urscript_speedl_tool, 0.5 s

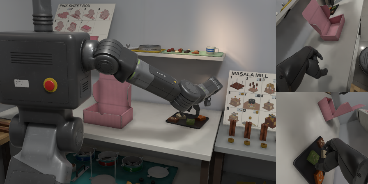R 276 486 1357, 10 91 40, -97 0 26, 36, tips 15 12 125, 15 82 125, 7 44 74, -10 40 66, -22 39 59. L -469 391 1384, 0 100 1, -89 0 -46, 22, tips 15 -21 124, 15 -73 125, 6 -43 74, -10 -40 66, -21 -39 60. Base. Camera 536, 0 26 97, 100 -2 0

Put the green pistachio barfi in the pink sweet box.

speedl(in_tool([0.000, -0.009, 0.001, 0.00, 0.00, 0.00]), a=5) # right
rq_move(159) # right
set_thumb([0.000, 0.000, 0.000]) # right
set_index([0.000, 0.000, 0.000]) # right
set_middle([0.000, 0.000, 0.000]) # right
set_ring([0.000, 0.000, 0.000]) # right
set_little([0.000, 0.000, 0.000]) # right
speedl(in_tool([0.000, 0.000, 0.000, 0.00, 0.00, 0.00]), a=5) # left
rq_move(197) # left
set_thumb([0.000, 0.000, 0.000]) # left
set_index([0.000, 0.000, 0.000]) # left
set_middle([0.000, 0.000, 0.000]) # left
set_ring([0.000, 0.000, 0.000]) # left
set_little([0.000, 0.000, 0.000]) # left
set_base([0.000, 0.000, 0.000])
